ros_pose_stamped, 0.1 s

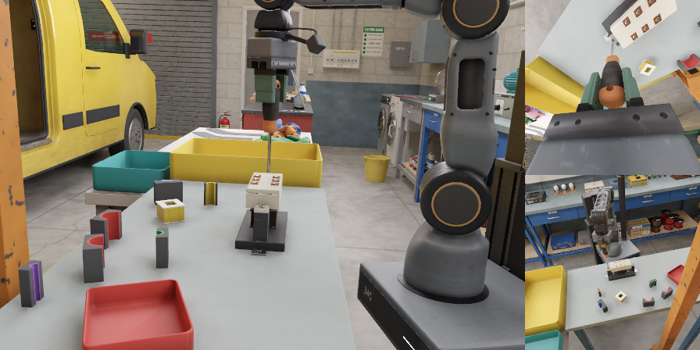R 364 -161 248, -1 0 -100, 66 75 0, 31. Base. Camera 535 723 298, -17 -96 -22, -98 17 4
pose: {position: {x: 0.3639, y: -0.1609, z: 0.2477}, orientation: {x: -0.355, y: -0.935, z: 0.001, w: 0.004}}
gripper: {position: 0.0314}
base: {forward: 0.0000, left: 0.0000, turn_left: 0.000}

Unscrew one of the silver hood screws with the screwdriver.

pose: {position: {x: 0.3640, y: -0.1610, z: 0.2477}, orientation: {x: -0.354, y: -0.935, z: 0.001, w: 0.005}}
gripper: {position: 0.0000}
